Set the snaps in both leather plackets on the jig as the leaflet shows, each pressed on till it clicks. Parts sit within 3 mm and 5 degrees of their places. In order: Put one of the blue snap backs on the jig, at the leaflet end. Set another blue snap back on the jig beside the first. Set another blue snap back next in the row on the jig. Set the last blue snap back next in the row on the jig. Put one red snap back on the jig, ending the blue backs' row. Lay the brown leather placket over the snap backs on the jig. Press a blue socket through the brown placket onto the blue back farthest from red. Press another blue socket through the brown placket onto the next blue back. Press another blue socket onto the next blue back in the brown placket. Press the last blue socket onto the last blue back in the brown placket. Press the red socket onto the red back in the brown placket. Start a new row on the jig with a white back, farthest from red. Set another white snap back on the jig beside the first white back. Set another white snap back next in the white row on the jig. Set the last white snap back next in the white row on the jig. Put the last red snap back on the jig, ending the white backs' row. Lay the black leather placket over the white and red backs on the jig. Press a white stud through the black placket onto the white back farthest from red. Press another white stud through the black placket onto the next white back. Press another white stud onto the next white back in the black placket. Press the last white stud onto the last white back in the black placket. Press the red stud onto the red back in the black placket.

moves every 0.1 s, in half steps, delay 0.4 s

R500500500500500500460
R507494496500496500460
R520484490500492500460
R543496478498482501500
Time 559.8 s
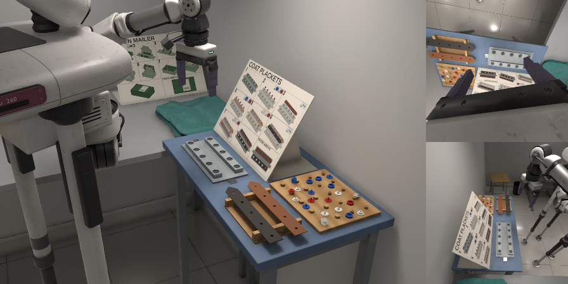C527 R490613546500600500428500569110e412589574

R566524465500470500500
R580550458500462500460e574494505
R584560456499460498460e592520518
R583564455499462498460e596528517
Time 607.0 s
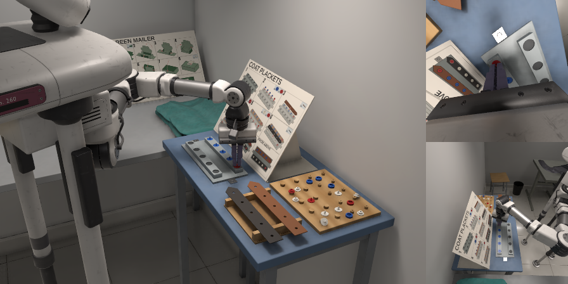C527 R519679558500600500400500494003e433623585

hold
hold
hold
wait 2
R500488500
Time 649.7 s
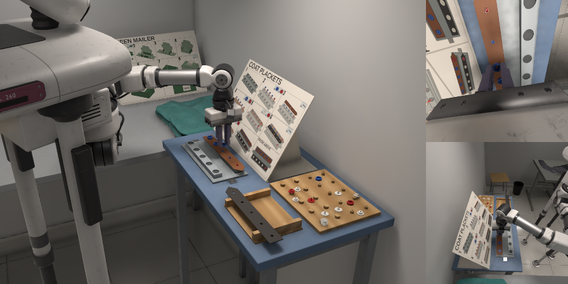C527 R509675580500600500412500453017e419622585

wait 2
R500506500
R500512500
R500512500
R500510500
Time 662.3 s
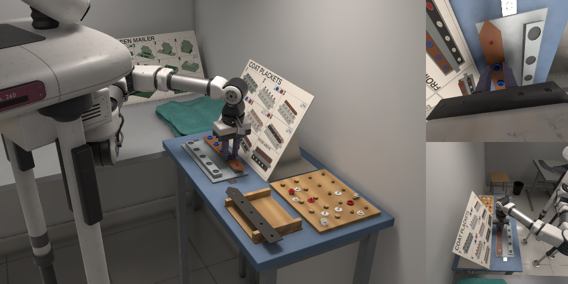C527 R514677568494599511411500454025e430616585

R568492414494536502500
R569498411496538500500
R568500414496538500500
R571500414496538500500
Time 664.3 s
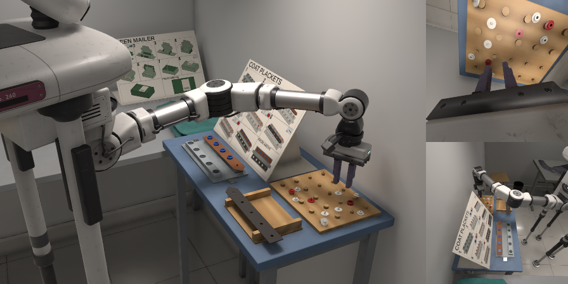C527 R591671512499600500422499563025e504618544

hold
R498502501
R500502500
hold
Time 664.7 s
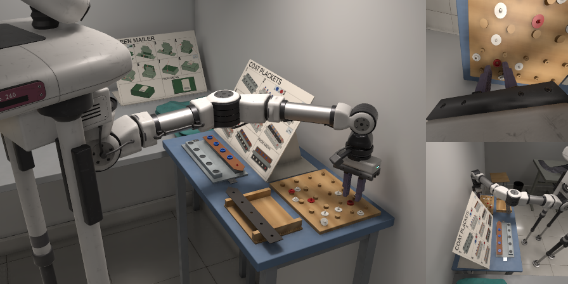C527 R595679510500600500426500567025e509623537

hold
hold
R500508500
R500516500
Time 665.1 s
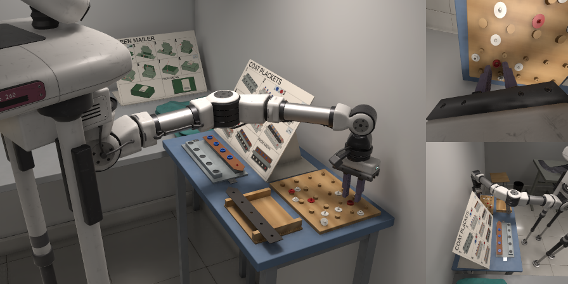C527 R595680510500600500426500567025e509623537

R500518500
R500512500
R500506500
R500504500
hold
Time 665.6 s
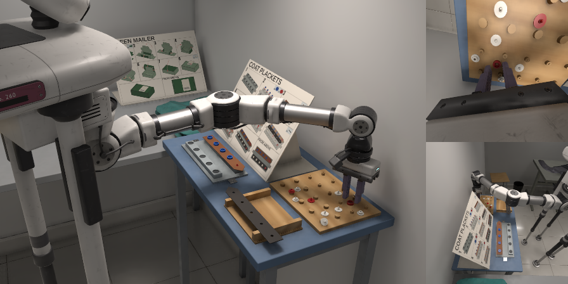C527 R595682510500600500426500567025e509625537

R500502500500500500475
hold
hold
hold
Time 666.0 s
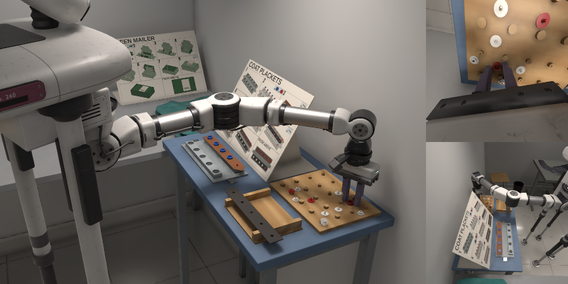C527 R595683510500600500426500567025e509625537

hold
hold
hold
hold
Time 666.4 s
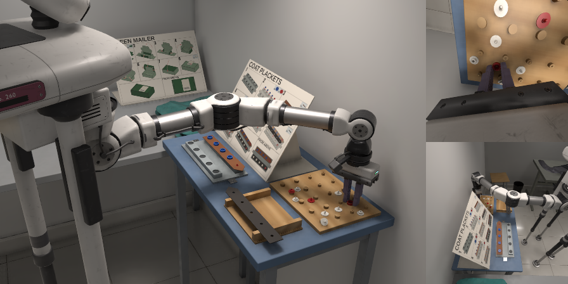C527 R595683510500600500426500567017e509625537

R500486500
R498470501
R487444506500498500500
R468432513500494500500
R437442528500488500500
R410464541500482500500
R391486548499478503500
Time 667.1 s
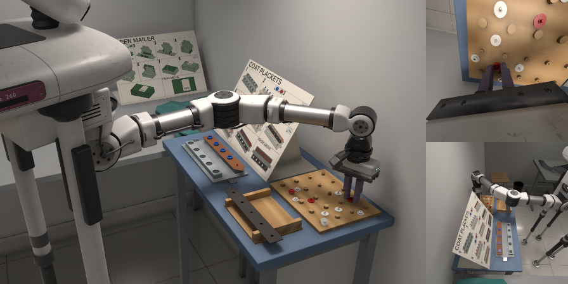C527 R595678510500600500426500567017e509622538

R386496551499476503500e410502597
R385504550499476503500e409510588
R387504550499476503500e406506579
R387502550499476503500
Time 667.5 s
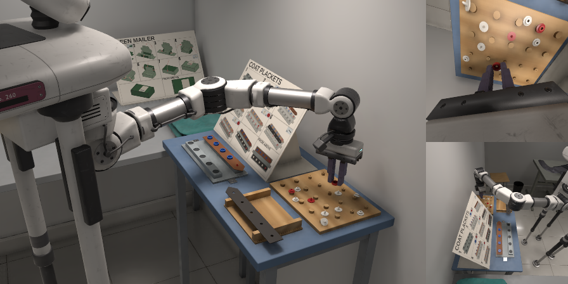C527 R579669517501600500419501558017e496617554

R390504554499476503500
R393502559498476501500
R398502567498476501500
R403500576499474503500
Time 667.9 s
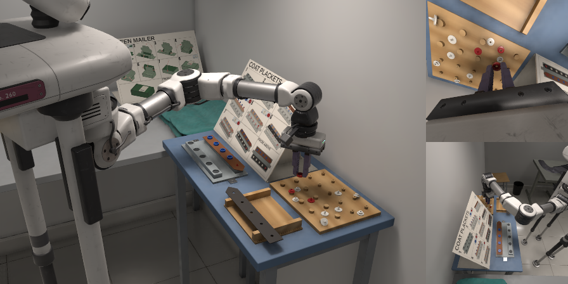C527 R557669527501600500410500544017e478618571

R408502582499474503500
R413506584499476503500
R421514581500478500500
R443526560500484500500
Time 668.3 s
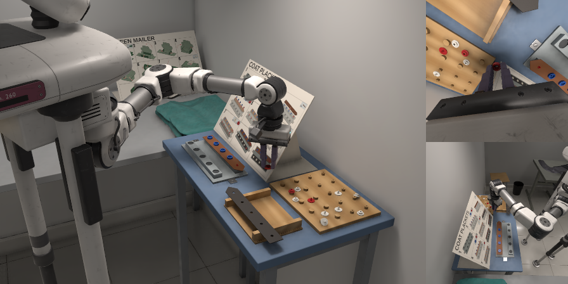C527 R537669540501600500404501529017e456618581

R468534535
R489528512501498502500
R498516504
R500506500
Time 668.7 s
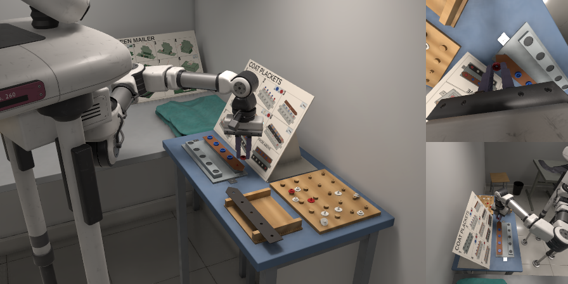C527 R522671554501600500401501515017e439619585

hold
hold
hold
hold
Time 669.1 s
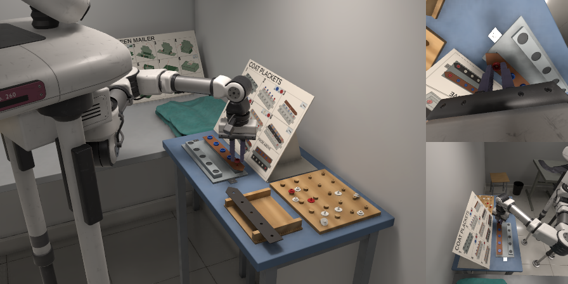C527 R520676557500600500401500513017e434622585

R500506500
R500510500
R500512500
R500510500
R500510500
R500510500
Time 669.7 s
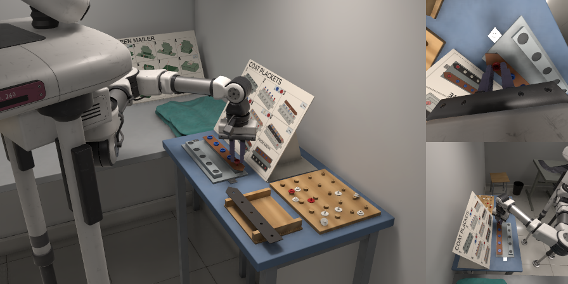C527 R520677557500600500401500513017e434622585

R500516500e498514501
R500520500e498518501
R498530501
R498538501
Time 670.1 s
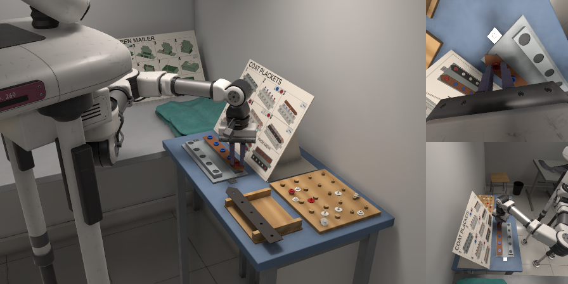C527 R520679557500600500401500513017e434623585

R498540501
R498542501
hold
hold
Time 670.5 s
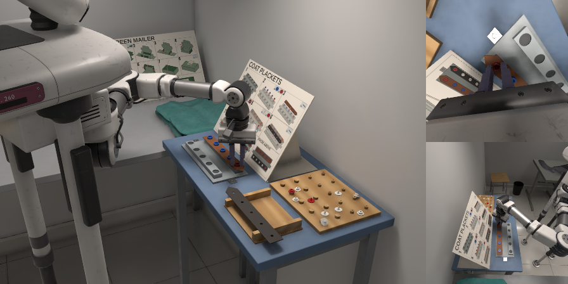C527 R520679557501600500401501513017e434625585

R500522500
R500504500499500503510
R500500500499500503508
hold
hold
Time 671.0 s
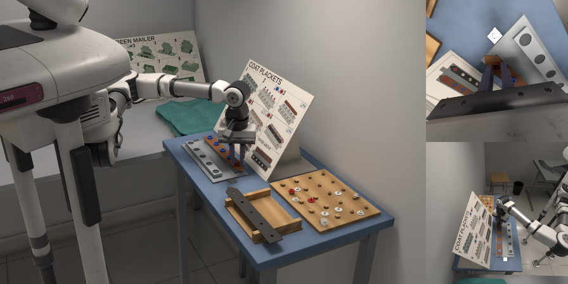C527 R520679557501600500401501513017e434625585

hold
hold
hold
hold
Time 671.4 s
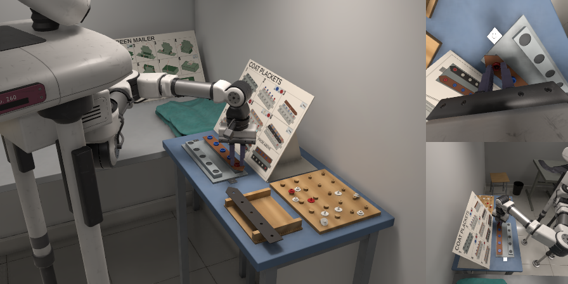C527 R519679557500600500401500513027e434624585

R500486500
R505472497
R520456480500494500500
R538454459500490500500
R561464435500484500500
R574482419500480500487
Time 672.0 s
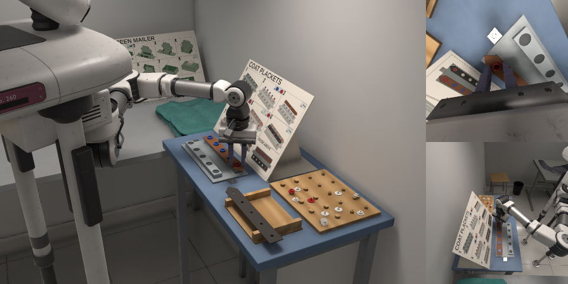C527 R520677557500600500401500513025e434623585

R583494411500476500500
R583500411500476500500
R583500411499478498500
R585500410499478498500e603498453
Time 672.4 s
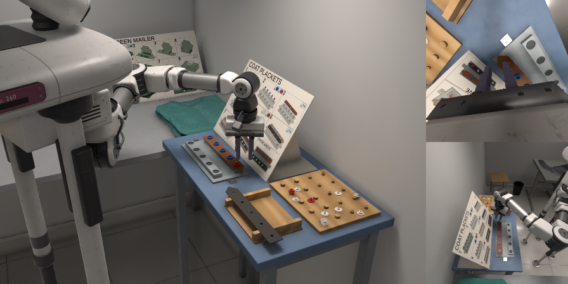C527 R528670548500600500400500505025e448618583

R585498410499478498500e603502446
R585500410500476500500
R583500411500476500500
R585502413499478498500
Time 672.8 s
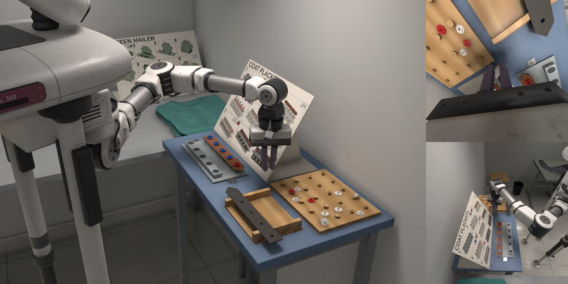C527 R545669530500600500401500489012e470616575

R583512414499478498500
R575524421499480498500
R551540446501486497500
R525546477
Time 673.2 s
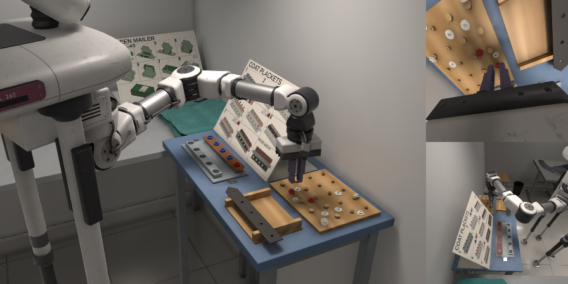C527 R562669512499600500404499473012e490615561

R505538497
R501520502
R498506501500500500500
R501502502
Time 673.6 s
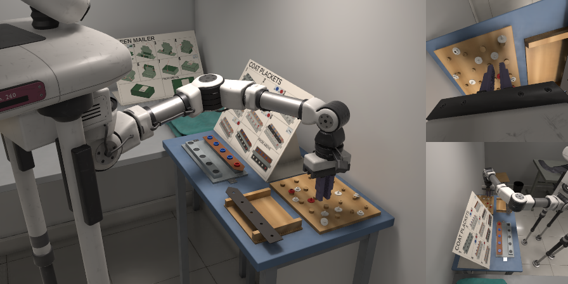C527 R574675499500600500408500461012e500618550

hold
hold
hold
R499506498
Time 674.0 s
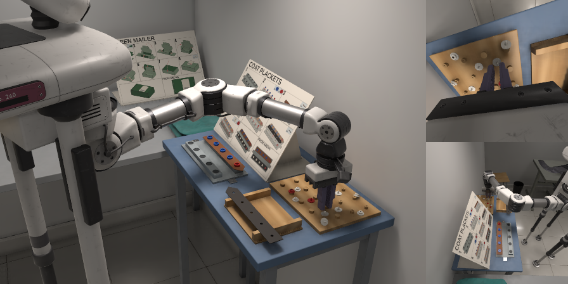C527 R575679499500600500408500461012e500620550

R500512500
R500516500
R500512500
R500508500
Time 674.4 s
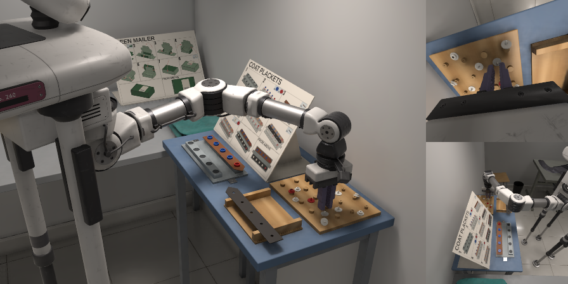C527 R575679499500600500408500461012e500620550

R500504500
hold
R500502500500500500488
hold
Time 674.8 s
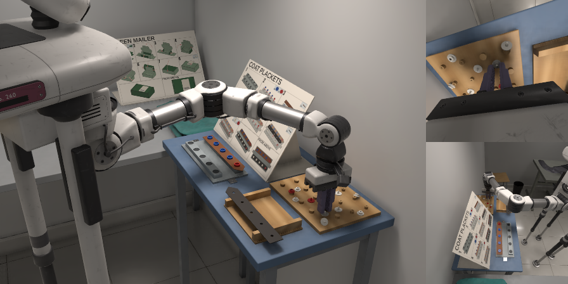C527 R575682499500600500408500461012e500621550

hold
hold
hold
hold
R500500500
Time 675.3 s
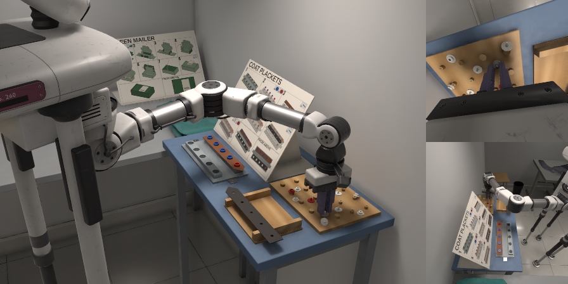C527 R575682499500600500408500461011e500621550

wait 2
R500486500
R498470501
R490448511
R476436525500502500500
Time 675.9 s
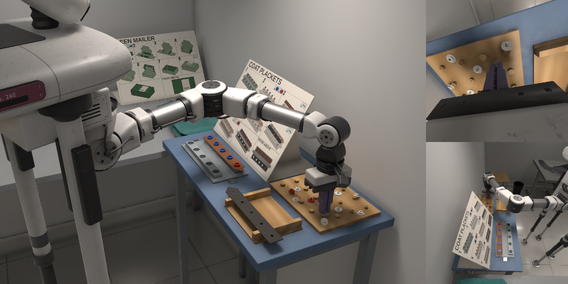C527 R575682499500600500408500461003e500621550

R451444550
R431466570498504501500
R421488584499504503500
R417496586499504503500
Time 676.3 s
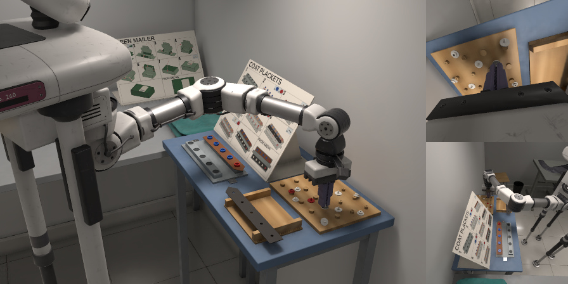C527 R573673501500600500408500462003e498617552

R417502586501504502500
R415502587501504502500e403512564
R417502586501506502500e399510557
R417502586e396506549
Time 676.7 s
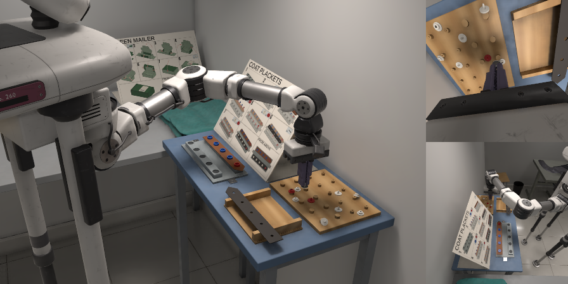C527 R558668516500600500407500464003e483614566

R417500586500504500500e392502543
R417500586500504500500e390508536
R418500588500506500500
R420502586
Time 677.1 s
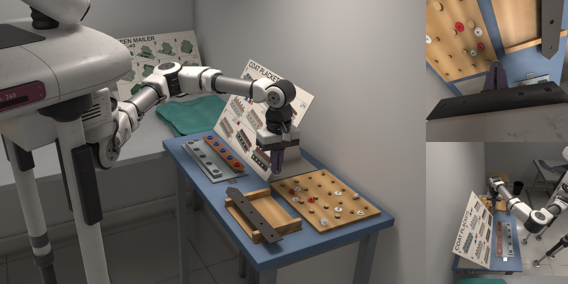C527 R542669533500600500406500467003e463615578

R419500585499504503500
R417500586501504502500
R417500586501504502500
R418500588500504500500
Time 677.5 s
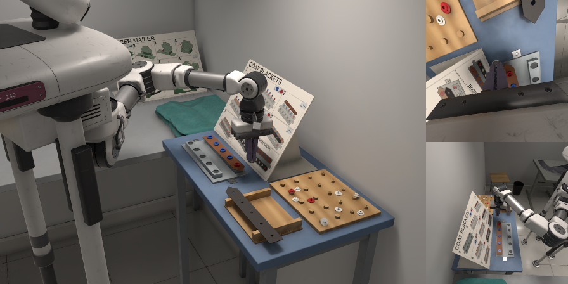C527 R525669551501600500405501470003e441617584

R420500586500504500500
R418500588500504500500
R417500586501504502500
R418502588501504502500
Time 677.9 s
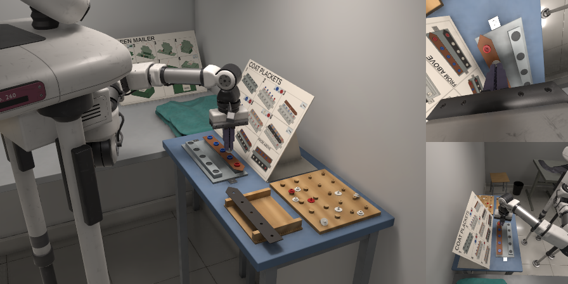C527 R509668568500600500404500473003e420619585

R420508586501506502500
R426516581
R447528555
R473538529502502499500
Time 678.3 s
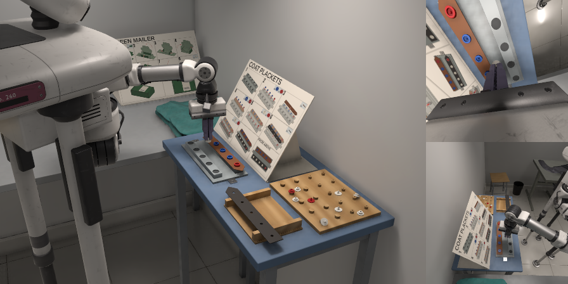C527 R492669585500600500403500476003e403621581

R492532510
R498518504
hold
hold
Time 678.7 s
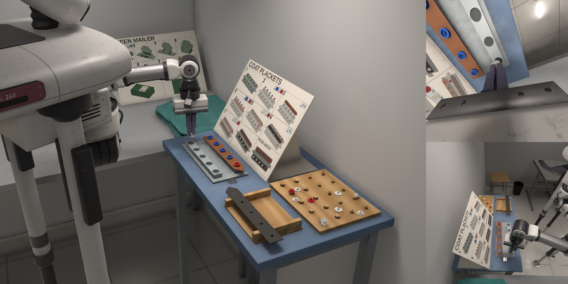C527 R481674597500600499402500478003e393624578

hold
hold
hold
R500508500
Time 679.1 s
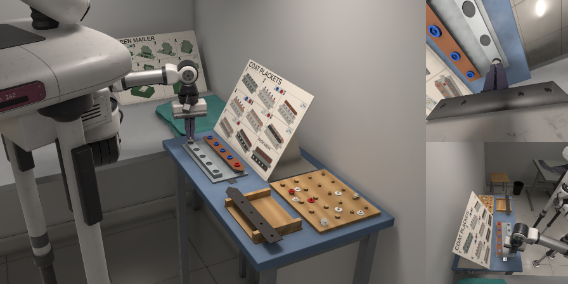C527 R481676597500600500402500478003e393625578

R500514500
R500516500
R500510500
R500508500
R500508500
R500508500
R500508500
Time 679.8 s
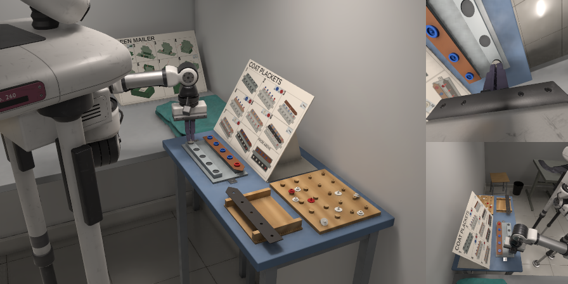C527 R481678597500600500402500478003e393626578

hold
hold
R500504500
R500502500500500500510
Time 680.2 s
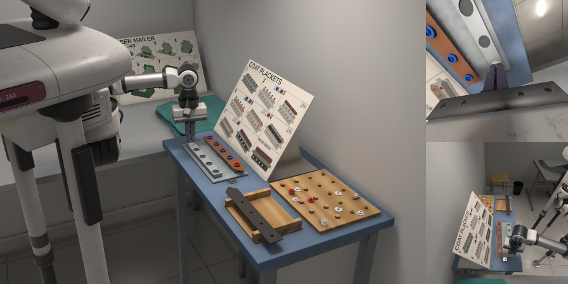C527 R481680597500600500402500478003e393627578

hold
hold
hold
hold
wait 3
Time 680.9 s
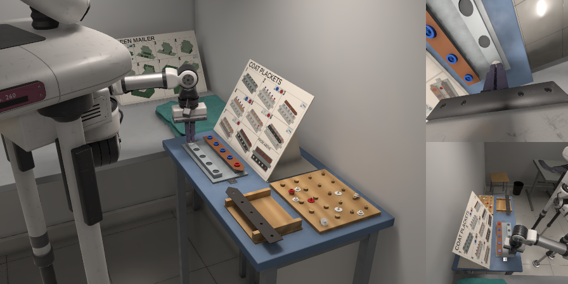C527 R481680597500600500402500478010e393627578

R500488500
R501472497e503492505
R512454485500498500500
R527446471
R549458450498496501500
R569474430498496501500
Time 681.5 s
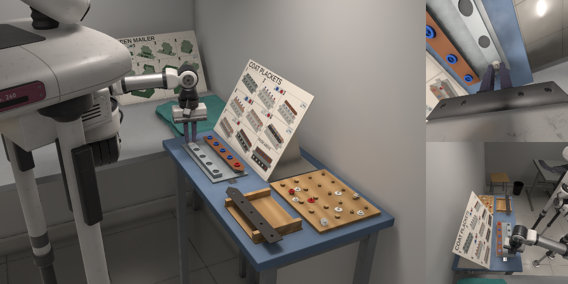C527 R481678597500600500402500478013e393626578

R579492419500496500500
R579498416500496500500
R579500416500494500500
R579500416500494500500
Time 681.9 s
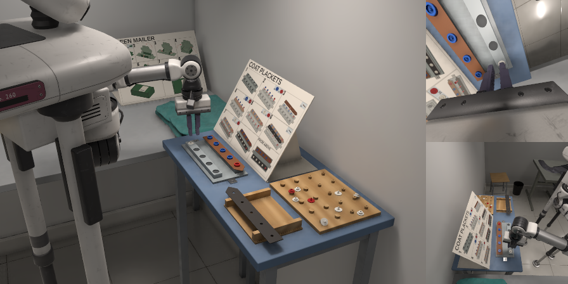C527 R488670590500600499403500476013e400622581

R578500417500494500500
R578500417e599498506
R579500419500496500500
R581500418499494498500
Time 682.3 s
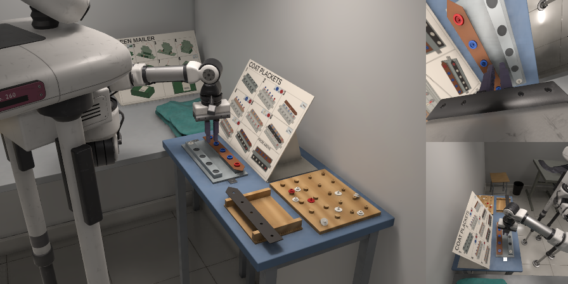C527 R504669573500600500404500473013e417619584

R581500418499494498500
R579498416499494498500
R579500419
R582500420500496500500
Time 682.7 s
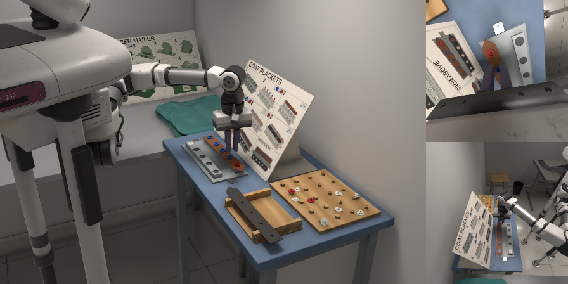C527 R519669557499600500405500470013e437617585

R585500425500494500500
R588498425
R590498429499496498500
R592500432499496498500
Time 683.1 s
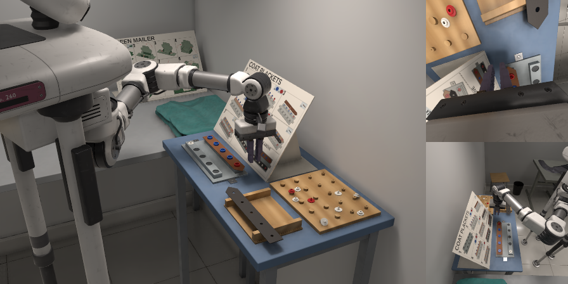C527 R533669543500600500406500467013e452616582

R593500434499494498500
R595498433499494498500
R595500433499494498500
R594504435
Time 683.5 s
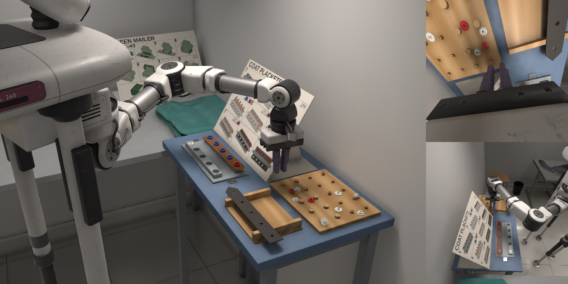C527 R553669526500600500407500463013e478615570

R589520439502496499500
R578534448502496499500
R550548466
R521548489
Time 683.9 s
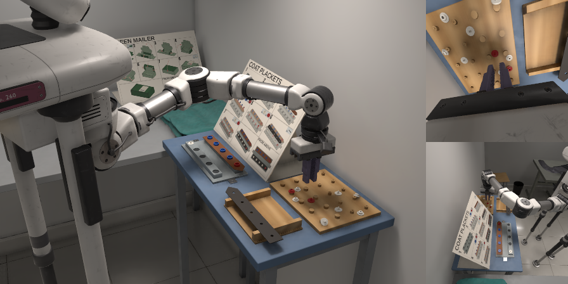C527 R572669512499600499409499459013e495615555

R503536501
R499518503
hold
hold
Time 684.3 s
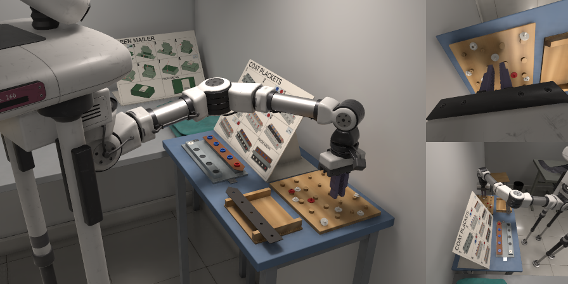C527 R584675503499600500409499458013e504618544

R501502502
hold
hold
hold
